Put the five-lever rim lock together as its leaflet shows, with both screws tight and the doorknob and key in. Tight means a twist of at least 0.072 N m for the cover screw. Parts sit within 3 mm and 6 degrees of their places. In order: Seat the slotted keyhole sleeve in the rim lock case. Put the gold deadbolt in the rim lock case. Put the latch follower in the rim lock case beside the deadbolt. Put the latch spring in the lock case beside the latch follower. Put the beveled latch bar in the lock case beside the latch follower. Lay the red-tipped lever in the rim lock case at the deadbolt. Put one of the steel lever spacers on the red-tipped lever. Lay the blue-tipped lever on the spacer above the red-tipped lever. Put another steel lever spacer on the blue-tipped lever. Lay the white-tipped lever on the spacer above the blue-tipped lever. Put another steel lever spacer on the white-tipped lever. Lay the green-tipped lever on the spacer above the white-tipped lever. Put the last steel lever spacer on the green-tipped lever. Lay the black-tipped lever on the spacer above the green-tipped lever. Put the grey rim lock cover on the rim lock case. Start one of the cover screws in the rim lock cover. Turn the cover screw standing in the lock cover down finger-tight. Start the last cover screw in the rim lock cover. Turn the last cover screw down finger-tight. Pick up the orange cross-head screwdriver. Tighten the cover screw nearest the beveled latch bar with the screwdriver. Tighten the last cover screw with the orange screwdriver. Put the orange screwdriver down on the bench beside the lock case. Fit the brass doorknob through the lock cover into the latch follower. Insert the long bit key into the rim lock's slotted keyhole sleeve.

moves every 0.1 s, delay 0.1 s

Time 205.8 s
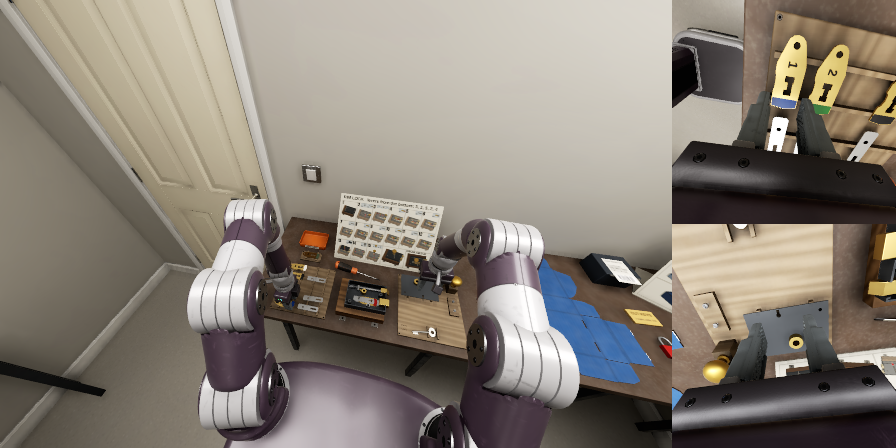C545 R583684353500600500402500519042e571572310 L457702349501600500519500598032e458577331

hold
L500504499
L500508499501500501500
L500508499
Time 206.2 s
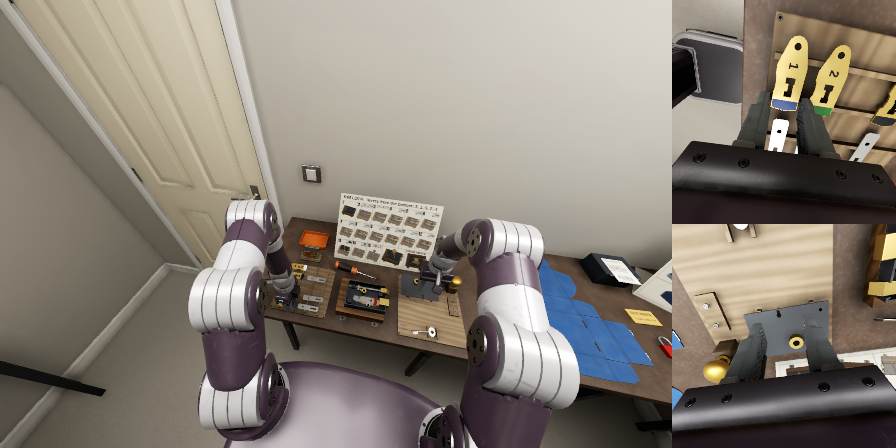C545 R583684353500600500402500519042e571572311 L457704350500600501519499598032e458579332

L500505499
L500502499
hold
hold
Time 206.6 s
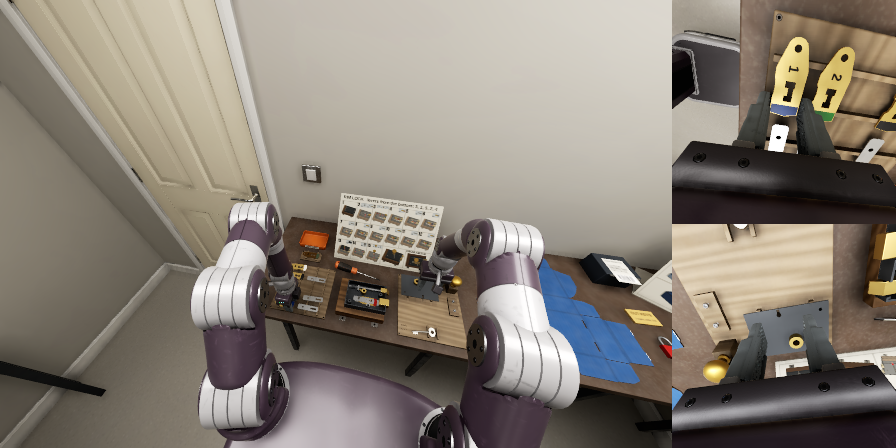C545 R583684353500600500402500519042e571572311 L457706350500600501519499598032e458580333

hold
L500500499500500500488
hold
hold
hold
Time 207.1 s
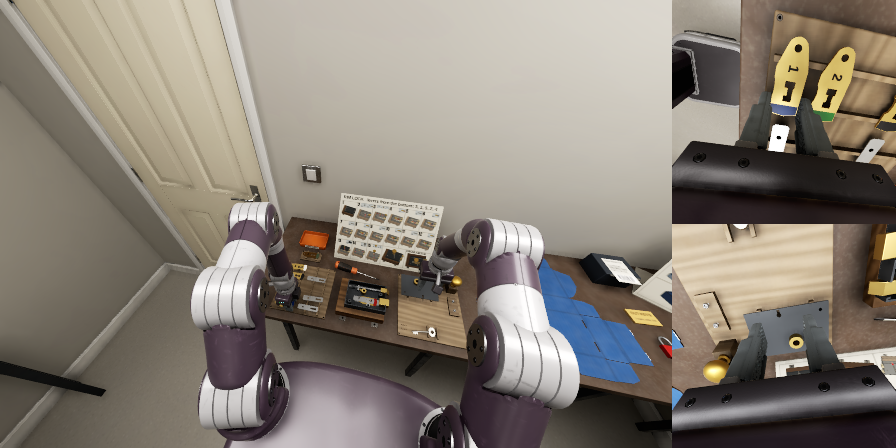C545 R583684353500600500402500519042e571572311 L457706350500600501519499598029e458580333

hold
hold
L501488499
L503476499
L516467499
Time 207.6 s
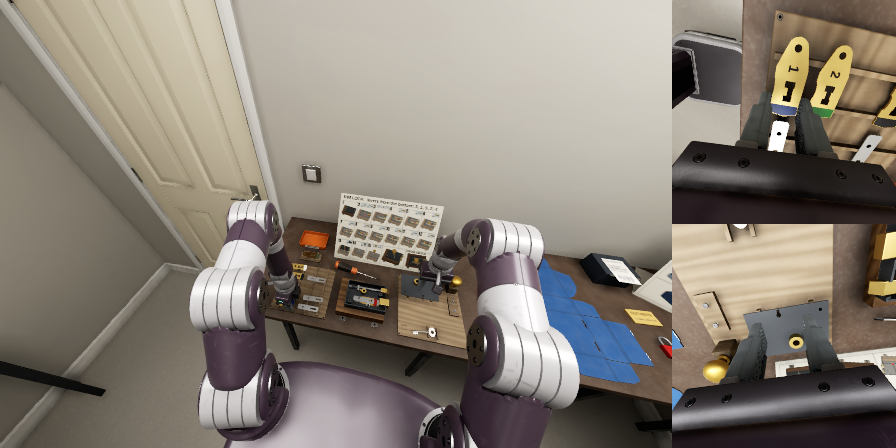C545 R583684353500600500402500519042e571572310 L457702349500600502519499598029e459579332

L532466499
L546476499
L555490499
L558498499
